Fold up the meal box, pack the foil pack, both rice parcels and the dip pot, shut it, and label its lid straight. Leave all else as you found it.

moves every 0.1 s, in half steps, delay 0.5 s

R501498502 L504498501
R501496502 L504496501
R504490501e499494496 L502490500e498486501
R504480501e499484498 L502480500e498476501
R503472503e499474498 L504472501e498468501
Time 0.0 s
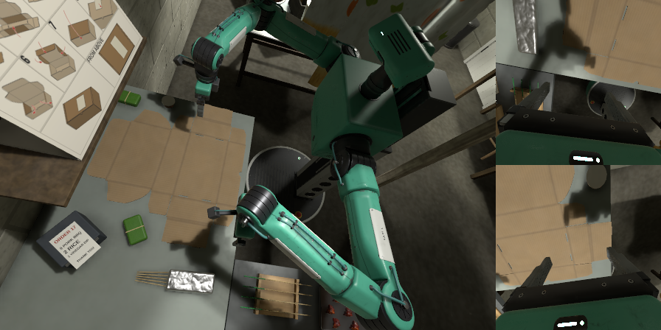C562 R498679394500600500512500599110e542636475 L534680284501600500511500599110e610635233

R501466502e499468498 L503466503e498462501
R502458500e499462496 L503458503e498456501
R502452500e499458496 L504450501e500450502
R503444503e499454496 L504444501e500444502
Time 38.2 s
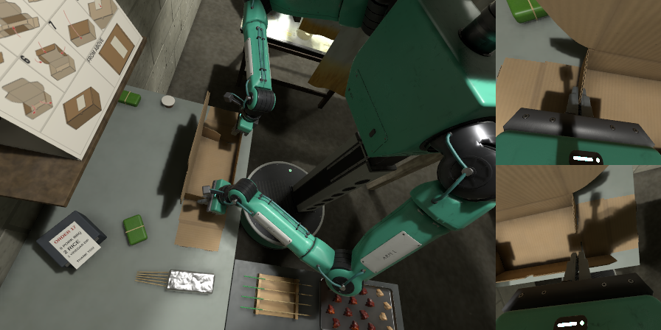C562 R535695379481598503515500599002e538616468 L504716311444582509515500599003e609666250

R470550509e504510499
R449516513e497486506
R439498509
R437496499
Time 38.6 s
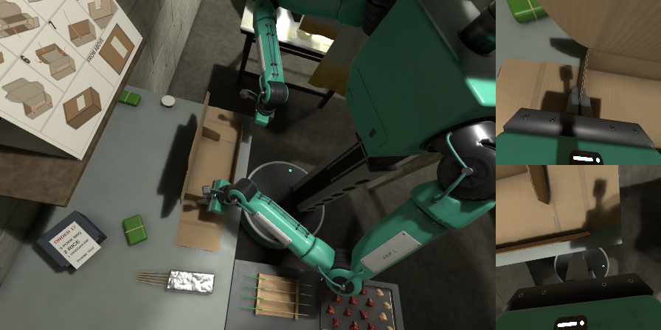C562 R550703388490600501516500599000e544619474 L504716311444582509515500599003e609666250

R440496481
R445496468
R453496455
R465498447e470506450
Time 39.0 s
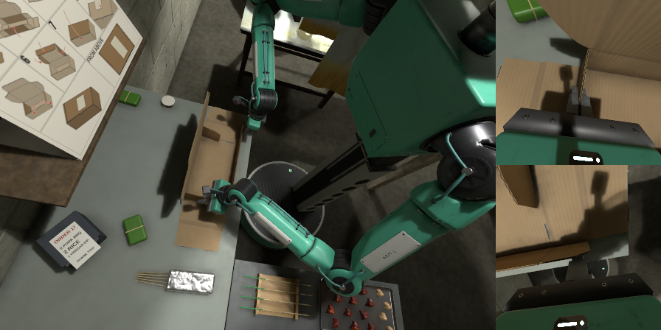C562 R540712390491600501516500599000e544619474 L504716311444582509515500599003e609666250

R480500440e471508446
R495498436
R509498437
R525500441
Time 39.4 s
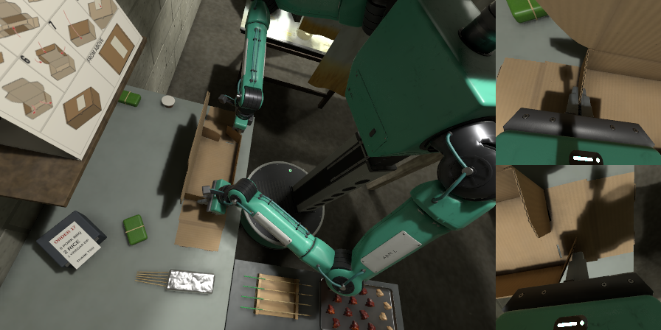C562 R529711385491600501516500599000e540619468 L504716311444582509515500599003e609666250

R540502448
R546502460e495518462
R531500477
hold
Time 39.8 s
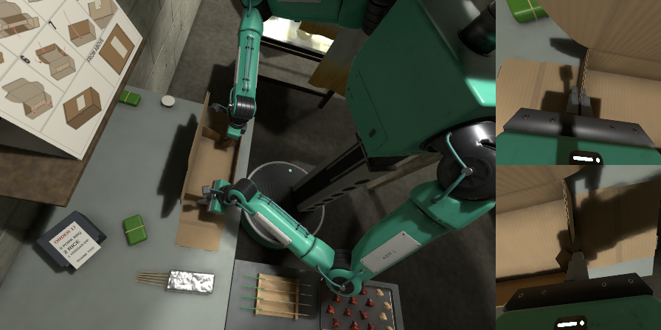C562 R526711374491600501516500599000e535621457 L504716311444582509515500599003e609666250

R505500497
hold
R504492499
R502460511
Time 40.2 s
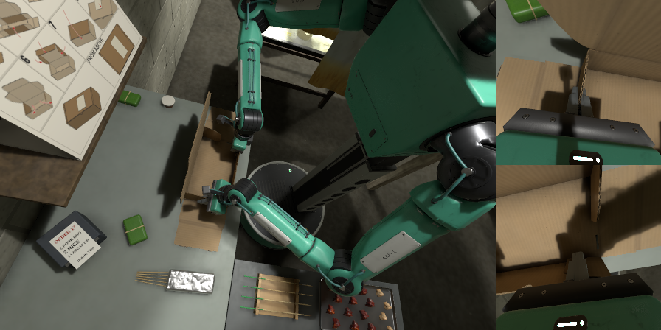C562 R534711364491600501516500599000e533625450 L504716312444582511518499598003e609665249

R504426525502500502500
R512422547503500509500
R523442563503500519500e510464557 L501516494
R538468584506500532500 L499510492502496502500
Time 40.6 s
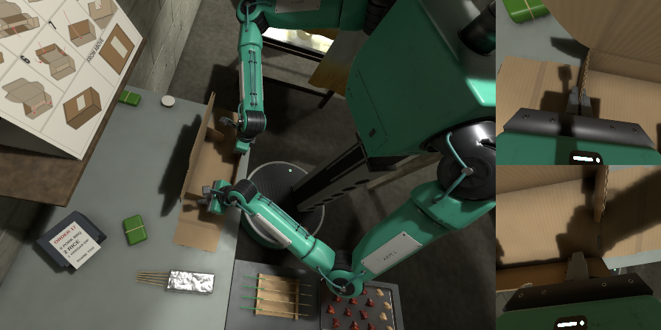C562 R534711364491600501516500599000e533625450 L504716312444582511518499598003e609665249

R551488599509500542500 L496502489504496501500
R553510601509500550500 L492494488506498501500
R543530597508498556500e551538544 L490484488508498501500
R533552589509498561500 L492476490508498501500
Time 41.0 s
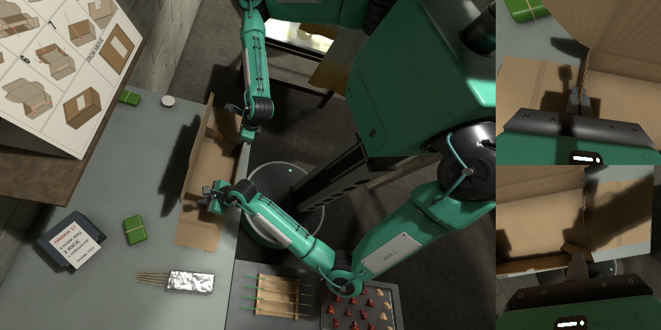C562 R538696375481598503516500599000e534617460 L504716311444582510517499599003e609665250

R522566579508498558500e572570527 L494476491508498499500
R507578552507498542500e579572526 L494478491508498499500
R490578531504498521500e553548512 L495478493508500499500
R461550515e513510504 L497488495
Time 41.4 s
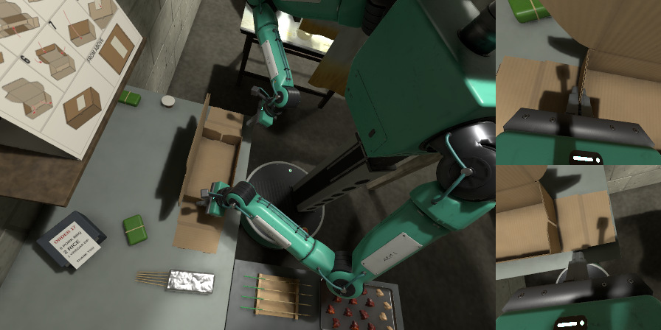C562 R547700396446584508515500599000e544622472 L502714309444582512514495599003e609665248

R435518511e489480506 L498496498
R423502510500500500500e482470509
R429494510e482468509
R457464500e486470510 L504504501500498500500
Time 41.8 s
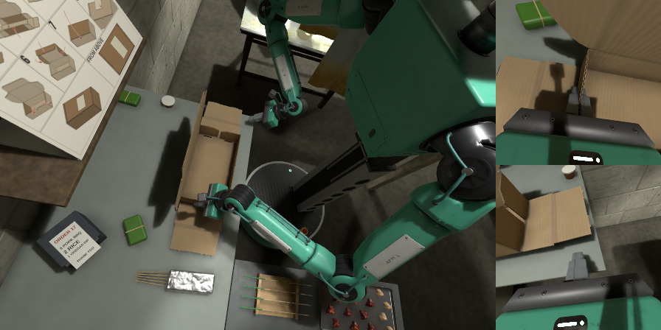C562 R548714406427567510514500599000e557635476 L501710307444581515514491599003e608663246

R486432485e486470510 L504512501496498501500
R497420469e482478499 L504516501494502501500
R495420459e476484486 L504516501491502503500
R494428446e471496470 L502518500489502502500
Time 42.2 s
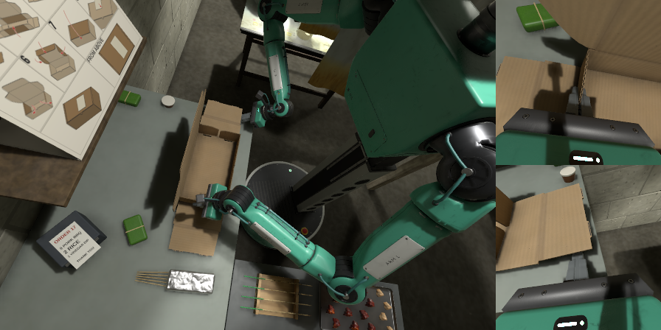C562 R531715408426567510514500599000e555630478 L500710307444581516514490599003e608663246

R493436436e465504457 L502518500489500502500
R490444429e463510445 L500516500491500503500
R491452427e462512438 L502514500491502503500
R490456433500500498500e466506443 L504512499
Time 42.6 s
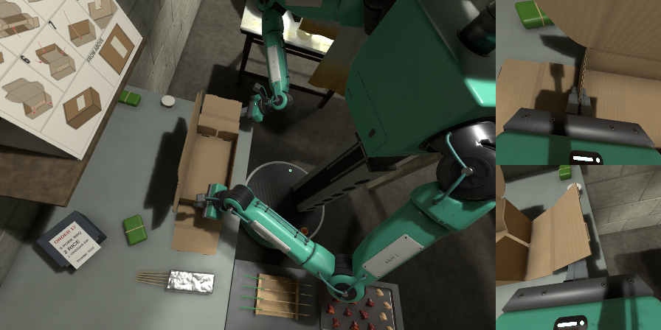C562 R530698401426567510514500599000e551624479 L500713308444582513513493599003e608664247

R488458443501500496515e470500454
R485468457499500494500e477494467
R486482467497500491540
R482498476498500489526
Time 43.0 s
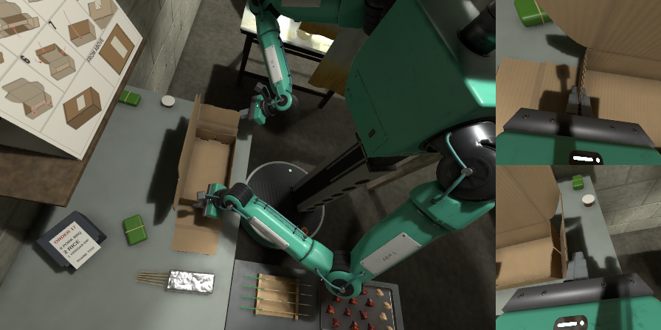C562 R528688388426567510514500599000e544626468 L500715308443582508513499599003e607665250

R481512482498500489526
R477526484498500487500
R473534483498500487512
R472538485498500487500
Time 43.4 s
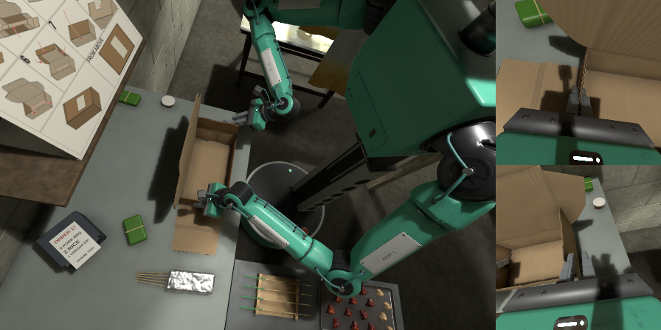C562 R525682378430571510514500599035e539625460 L500715308443582508513499599003e607665250

R476540487498500487506e495500493
R479540492498500487500e495498493
R479538494498500489496
R480536498500500490500
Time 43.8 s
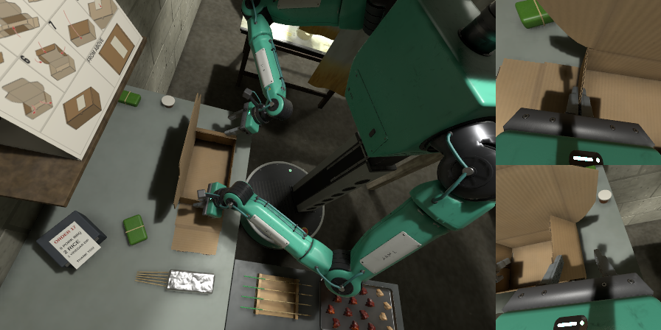C562 R519688375437577509514500599072e538626459 L500715308443582507512500599003e607665250

R484534501500500490490
R485532503500500490500
R487532506499500492485
R491534506
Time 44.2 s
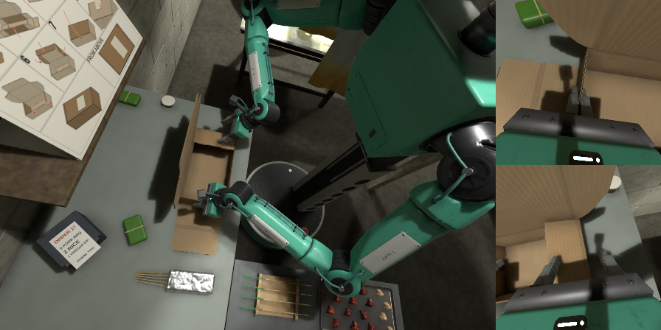C562 R515695373444582507514501599074e537626458 L500715308443582507512500599003e607665250

R492540509500500498490e505510497
R495544507e503512492
R499542504e505514493
R504530503e505514493
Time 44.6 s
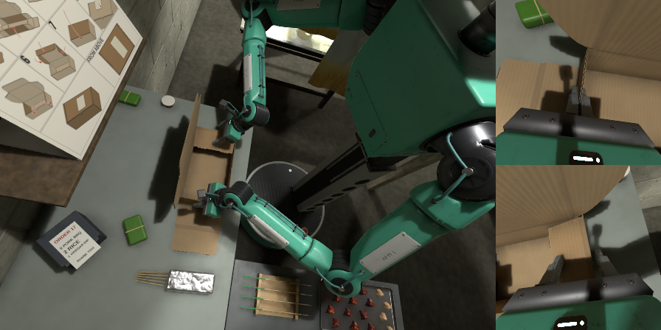C562 R511703373450586507513500599049e538627458 L500715308443582507512500599003e607665250

R504518503e503508496
hold
R500502500500500500479
R501500504
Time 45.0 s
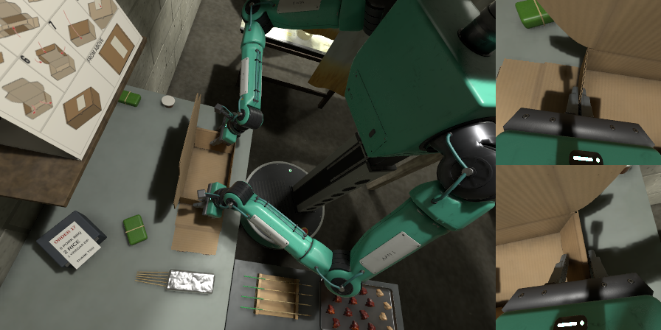C562 R510712374451587507513500599041e539630457 L500715308443582507513500599003e607665250

R503500509500500500471
R502500511502502500500
R502500511
R503502509
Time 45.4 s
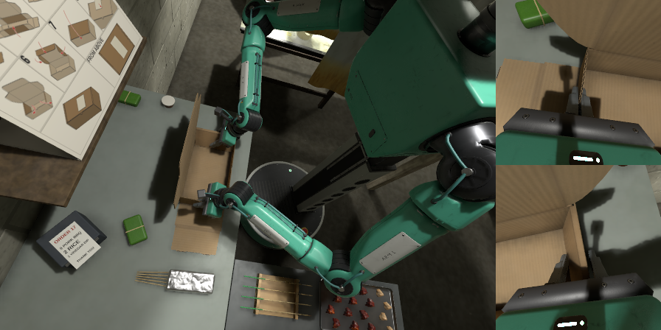C562 R511713375450587506513500599029e540631457 L500715308443582507513500599003e607665250

R501502506
R501502504
R502500502
hold
